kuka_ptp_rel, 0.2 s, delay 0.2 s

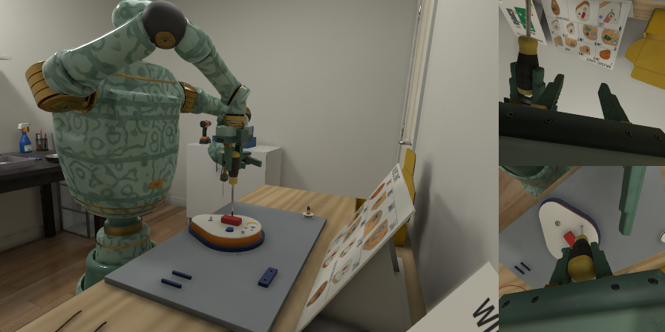R joints 126 -5 -117 96 139 -71 125, 394 70 977, 0 0 -100, 32 95 0, 29. L joints 77 69 -125 141 -44 -69 -45, 407 171 968, 87 -49 -5, 49 87 0, 56. Torso joints 304. Base. Camera 795 -705 1150, -40 90 -19, 91 42 4

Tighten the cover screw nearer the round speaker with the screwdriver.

R: PTP_REL {A1 -4.24, A2 1.62, A3 4.42, A4 0.15, A5 -2.71, A6 -6.39, A7 -19.42}
R: GRIP(19.0)
L: PTP_REL {A1 -0.05, A2 0.03, A3 -0.03, A4 0.11, A5 -0.04, A6 -0.10, A7 -0.06}
